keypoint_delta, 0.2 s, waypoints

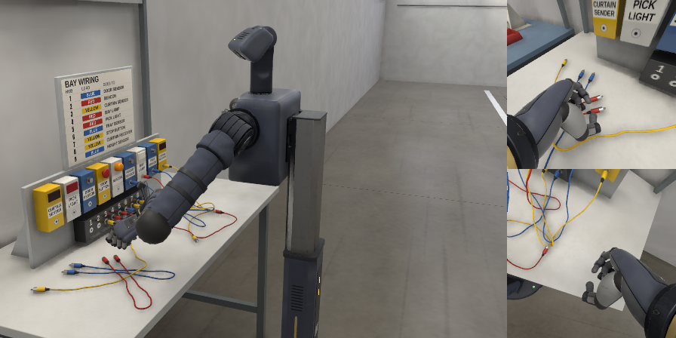R -69 595 2151, 41 84 -36, -76 53 37, 10, tips 18 29 107, 17 65 108, 6 43 75, -10 40 66, -22 39 60. L -428 738 1555, -25 88 41, 81 -4 59, 11, tips 17 -28 106, 18 -65 108, 6 -43 74, -10 -40 66, -21 -39 60. Base. Camera 803, 1 29 96, 100 -2 0

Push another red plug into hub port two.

R499500500504498497497503501t500499500i500500500m500500500r500500500l500500500 L509513463503499501495499496t500500500i500500500m500500500r500500499l500500500 B500500500
